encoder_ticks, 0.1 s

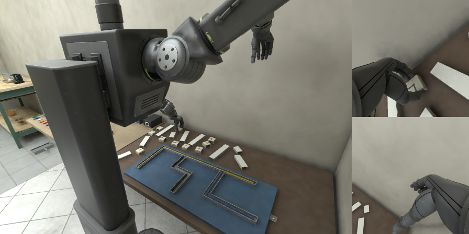R joints -18 127 26 117 95 -51 51, 497 -277 477, 0 0 -100, 100 0 0, 81, tips 13 -10 103, 18 89 104, 3 90 105, -11 90 102, -24 88 86. L joints 67 27 -121 72 22 -38 103, 565 174 11, 0 0 -100, -100 -6 0, 31, tips 13 -17 104, 20 -61 105, 5 -61 105, -8 -34 53, -18 -33 48. Torso joints 875. Base. Camera -282 -465 580, 72 56 -42, 60 -80 -5
1845,3493,2346,3383,3126,1469,2628,81,13,-10,103,18,89,104,3,90,105,-11,90,102,-24,88,86,2811,2360,666,2867,2302,1616,3215,31,13,-17,104,20,-61,105,5,-61,105,-8,-34,53,-18,-33,48,875,0,0,2048

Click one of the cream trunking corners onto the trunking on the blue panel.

1845,3493,2346,3383,3126,1469,2628,81,13,-10,103,18,89,104,3,90,105,-11,90,102,-24,88,86,2811,2360,666,2867,2302,1616,3215,16,15,-38,99,19,-50,102,5,-49,101,-8,-34,51,-17,-34,47,875,0,0,2048
